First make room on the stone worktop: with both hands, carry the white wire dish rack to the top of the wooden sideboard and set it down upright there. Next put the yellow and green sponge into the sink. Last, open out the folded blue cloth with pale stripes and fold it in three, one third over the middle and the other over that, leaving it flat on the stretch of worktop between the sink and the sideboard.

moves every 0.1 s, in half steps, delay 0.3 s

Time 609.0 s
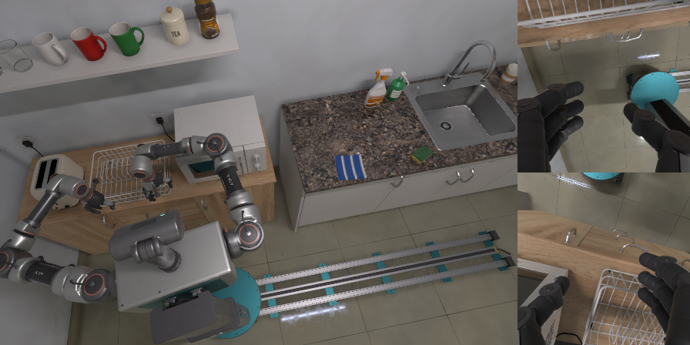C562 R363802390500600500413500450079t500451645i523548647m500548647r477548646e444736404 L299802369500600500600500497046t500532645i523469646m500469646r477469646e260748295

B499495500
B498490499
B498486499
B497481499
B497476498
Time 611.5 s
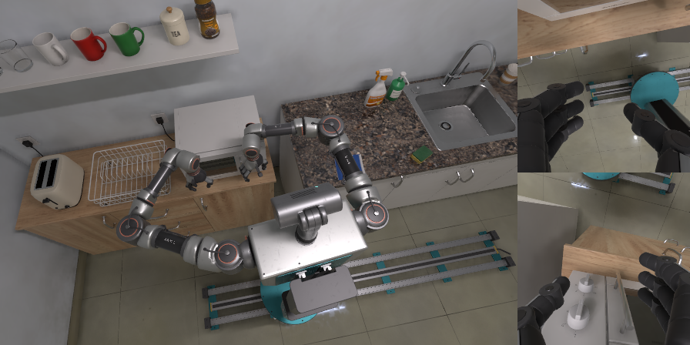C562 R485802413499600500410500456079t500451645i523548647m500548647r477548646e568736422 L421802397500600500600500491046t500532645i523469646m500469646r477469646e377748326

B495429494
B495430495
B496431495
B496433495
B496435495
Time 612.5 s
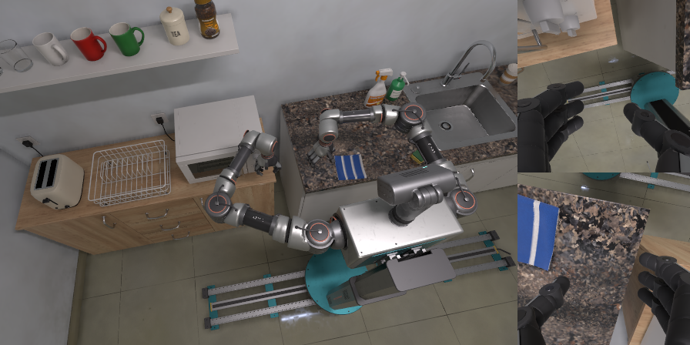C562 R566802429499600500409500459079t500451645i523548647m500548647r477548646e648736434 L500802415500600500599500487046t500532645i523469646m500469646r477469646e454748346

B499452496
B498456496
B499460497
B500464497
B499468498
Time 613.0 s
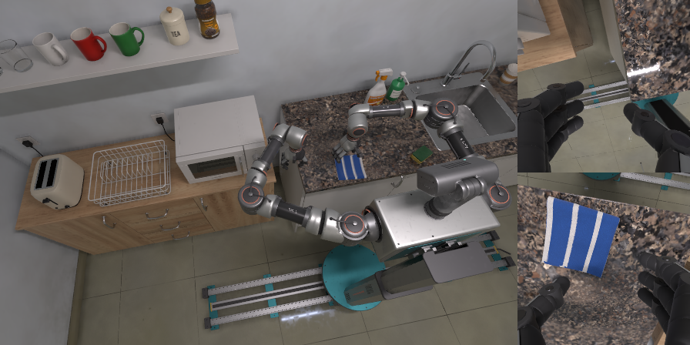C562 R595802434499600500408500461079t500451645i523548647m500548647r477548646e678736438 L530802422500600500599500485046t500532645i523469646m500469646r477469646e482748353

B499473498
B500478498
B500482498
B499487499
B500491500
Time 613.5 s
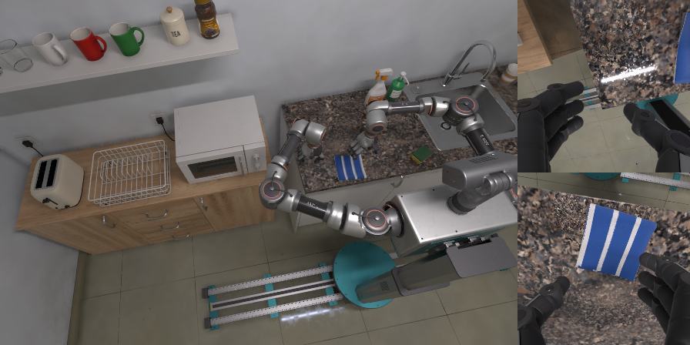C562 R613802437499600500408500462079t500451645i523548647m500548647r477548646e696736441 L548802426500600500599501484046t500532645i523469646m500469646r477469646e499748358

hold
hold
hold
hold
hold
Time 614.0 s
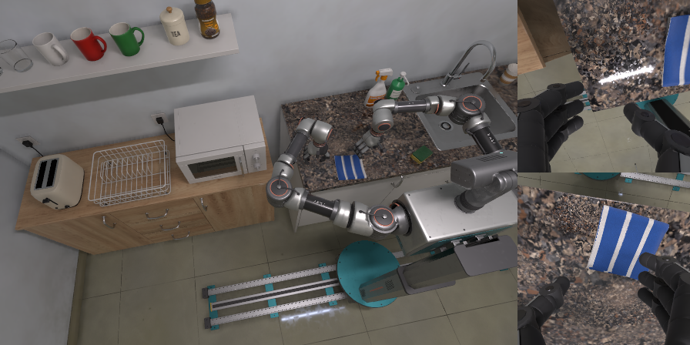C562 R617802438499600500408500462079t500451645i523548647m500548647r477548646e700736441 L552802427500600500599500484046t500532645i523469646m500469646r477469646e503748359

hold
hold
hold
hold
R526504503500484500500t500496500i500503500m500504500r500503500
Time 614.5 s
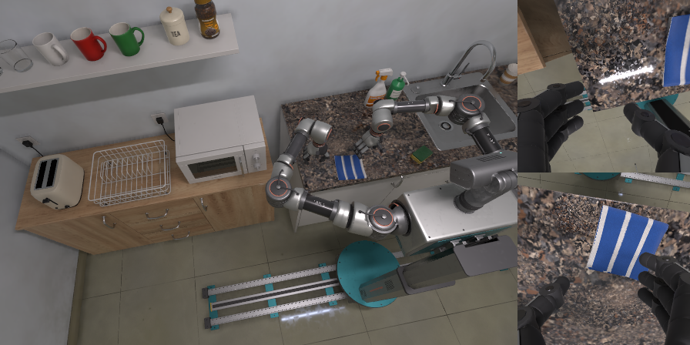C562 R617802438499600500408500462079t500451645i523548647m500548647r477548646e700736441 L552802427500600500599500484046t500532645i523469646m500469646r477469646e503748359

R552506507500470500500t500494500i500505500m500505500r500505500
R561508508500466500500t500495500
R561508508500464500500
R559508507499464498500
R557508508499466498500
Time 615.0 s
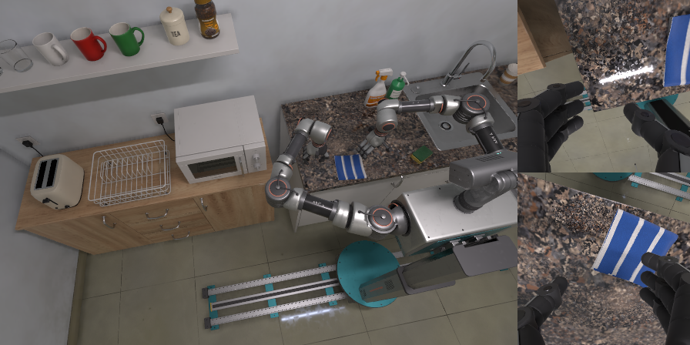C562 R626804439499600501416500446088t500447645i523552647m500552647r477552646e709736443 L552802426500600500599500484046t500532645i523469646m500469646r477469646e503748359

R557508508499466498500
R559508507500466500500
R561508507500466500500
R559506507499464498500
R557506508499464498500
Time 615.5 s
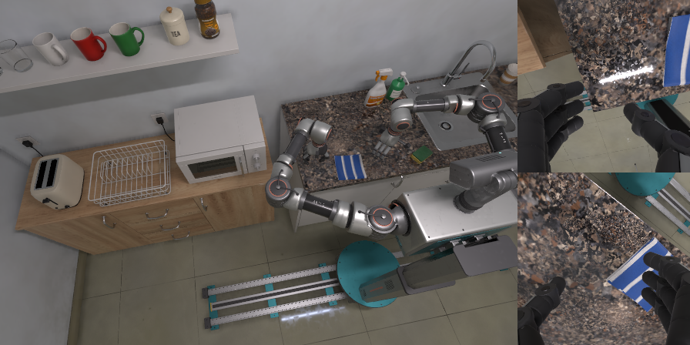C562 R642806441499600500439500421089t500446645i523553647m500552647r477553646e725738444 L551802426500600500599500484046t500532645i523469646m500469646r477469646e503748359

R559508507499466498500
R559508509500466500500
R559508509500466500500
R559508507499466498500
R559508507499466498500
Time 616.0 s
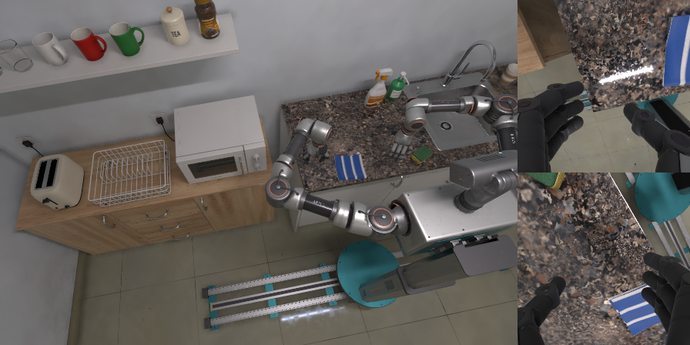C562 R659808443499600500470500405089t500446645i523553647m500552647r477553646e742740441 L551802426500600500599500484046t500532645i523469646m500469646r477469646e503748359

R559508507500466500500
R559508507500464500500e552498478
R559508507499464498500
R557506508499466498500
R557508508500466500500
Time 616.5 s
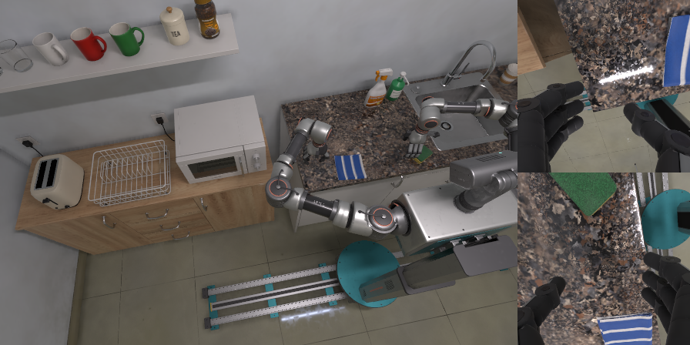C562 R676810445499600500504500400089t500446645i523553647m500552647r477553646e758741436 L551802426500600500599500484046t500532645i523469646m500469646r477469646e503748359

R559508507500466500500
R559508507500466500500
R559508507500464500500
R559508507499464498500
R554508506501468498500
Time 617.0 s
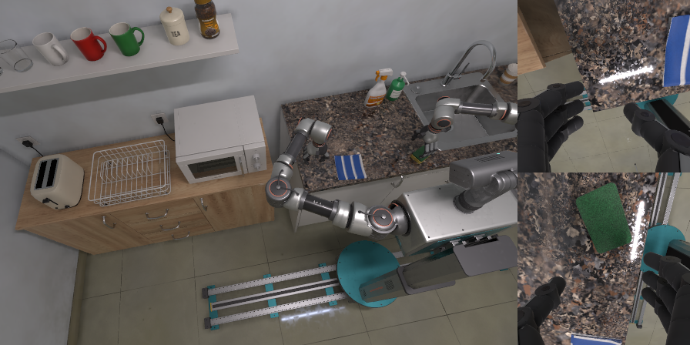C562 R692812447499600500536500407089t500446645i523553647m500552647r477553646e772743428 L552802426500600500599500484046t500532645i523469646m500469646r477469646e503748359

R533504505502480499500
R509500501500494500500
hold
hold
hold
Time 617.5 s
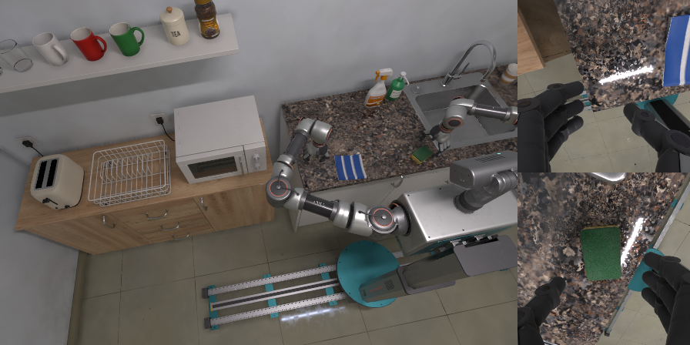C562 R703814448500600500557500418089t500446645i523553647m500552647r477553646e781744421 L552802426500600500599500484046t500532645i523469646m500469646r477469646e503748359

hold
R503538503t500503500i500497500m500497500r500497500e497506503
R504574507
R504574505m500498500
R501562502
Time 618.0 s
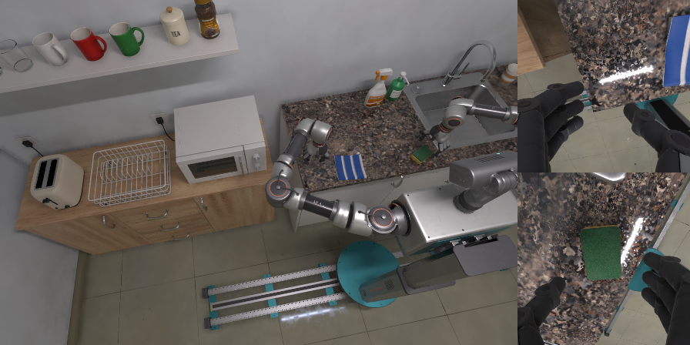C562 R703817449500600500557500418088t500446645i523552647m500552647r477552646e780745422 L552802426500600500599500484046t500532645i523469646m500469646r477469646e503748359

R500554500
R502546499
R502526499
R500508500
hold
